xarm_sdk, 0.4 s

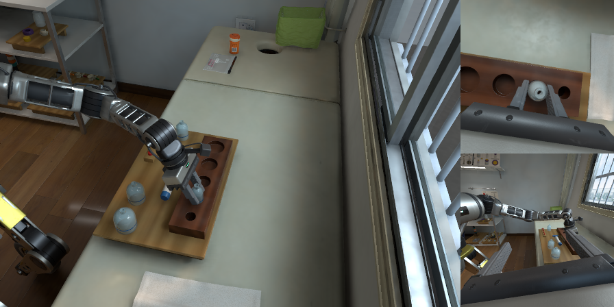R 423 -90 981, -17 98 -7, 95 18 25, 110. L 632 320 760, 42 7 -91, 16 -99 0, 34. Base. Camera 942 -212 1510, -28 66 -69, 90 43 5
right.set_servo_cartesian([423.3, -90.0, 980.6, 105.6, -75.1, 174.7])
right.set_gripper_position(850)
left.set_servo_cartesian([632.3, 319.6, 759.6, 179.7, -25.1, 9.5])
left.set_gripper_position(265)
base.move(0.0, 0.0, 0.0)

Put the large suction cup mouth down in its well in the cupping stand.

left.set_servo_cartesian([626.0, 319.0, 764.5, 179.8, -25.2, 9.4])
left.set_gripper_position(349)
base.move(-0.1, 0.0, 0.0)
